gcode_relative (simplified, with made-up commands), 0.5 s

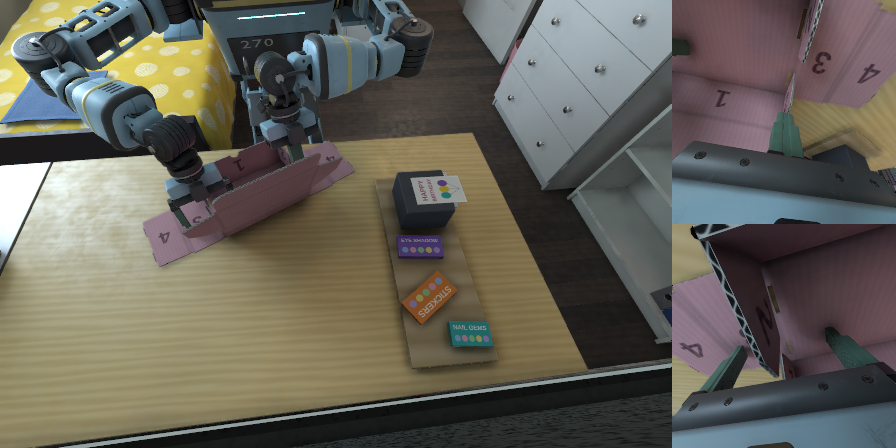R 607 -219 17, 31 12 -94, -34 94 0, 109. L 556 3 93, 33 11 -94, -33 94 -1, 0. Base. Camera 1057 -25 653, -50 12 -86, 21 98 2

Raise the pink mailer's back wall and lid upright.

T1 G91 G1 X0.0 Y0.0 Z0.0 A0.0 B0.0 C0.0 S109.7
T2 G91 G1 X-10.8 Y-7.2 Z-2.5 A0.3 B-0.1 C-0.4 S0.2
